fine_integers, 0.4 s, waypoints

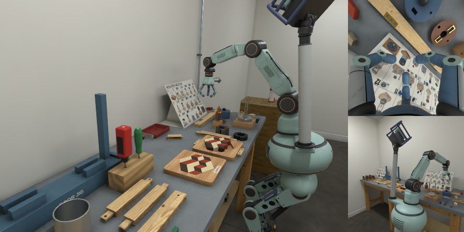R 510 -195 157, 0 0 -100, -19 98 0, 45, tips 0 -31 132, 27 15 133, -26 15 132. Base. Camera 55 1391 487, 40 -87 -29, -91 -42 2
50964,-19476,15689,-3011,31267,11,4491,0,-3069,13246,2650,1483,13256,-2636,1494,13226,0,0,0

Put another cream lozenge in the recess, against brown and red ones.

50958,-19452,15695,-3010,31268,5,4521,0,-3063,13247,2657,1460,13246,-2643,1505,13218,162,-3228,35
